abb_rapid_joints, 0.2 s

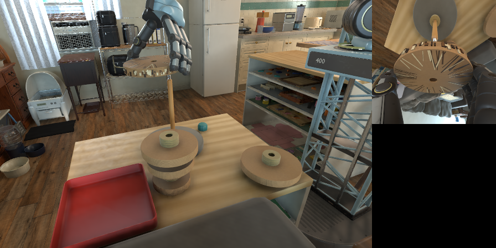R joints 43 35 39 99 -6 36 -132, 802 -107 314, 33 23 -91, -56 83 1, 152, tips 0 -98 173, 30 85 178, 0 93 177, -30 86 178. Torso joints 547. Base. Camera 962 481 431, -34 -82 -46, -91 40 -3
MoveAbsJ [42.7,34.8,38.6,98.9,-6.1,35.7,-131.8], vmax, fine, tool0;
g_MoveTo 152.3;
Set_thumb [0.0,-97.8,173.0];
Set_index [30.3,85.1,178.2];
Set_middle [0.0,92.7,176.7];
Set_ring [-30.3,86.1,177.8];
Set_torso [546.9];
Set_base [0.0,0.0,0.0];

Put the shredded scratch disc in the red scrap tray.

MoveAbsJ [36.3,39.7,36.5,92.5,-9.3,37.3,-130.1], vmax, fine, tool0;
Set_thumb [0.0,-86.1,178.6];
Set_index [30.3,78.4,180.3];
Set_middle [0.0,87.0,179.1];
Set_ring [-30.3,77.2,180.3];
Set_base [-0.1,0.0,0.0];
